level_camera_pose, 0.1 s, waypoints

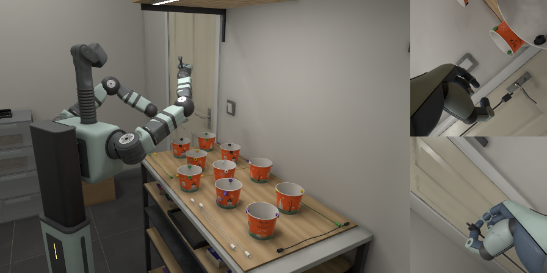R -133 161 1752, -61 -17 78, 79 1 62, 2, tips 15 28 90, 15 46 92, 5 38 53, -8 36 47. L -130 461 1681, 7 18 98, -100 0 7, 14, tips 14 -21 91, 14 -58 92, 5 -37 62, -9 -34 55. Base. Camera 677, 1 32 95, 100 -2 0
R467540688439483578579501562002t500500500i500500500m500500500r500500500 L468615670507518598400500507014t500500500i500500500m500500500r500500500 B500500500

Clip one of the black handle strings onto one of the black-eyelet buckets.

R467540688439483578579501562000t501510495i502489493m500499501 L468616678507518598400500507013i500500499
